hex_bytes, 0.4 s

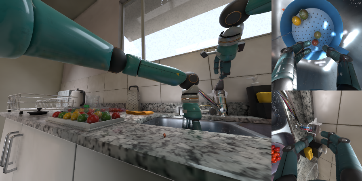R 401 -145 409, 40 57 72, 28 -82 49, 21, tips 0 -20 145, 12 19 147, -12 19 147. L 208 140 351, 0 100 0, -17 0 -99, 31, tips 0 24 146, 12 -23 147, -12 -24 147. Base. Head 29 -9. Camera 227, 0 -15 99, 100 0 0

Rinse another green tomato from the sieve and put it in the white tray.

800800800800800800D3D80080080080080080080080080082C809831800800800C0F800800800800800800800800800800800800800800
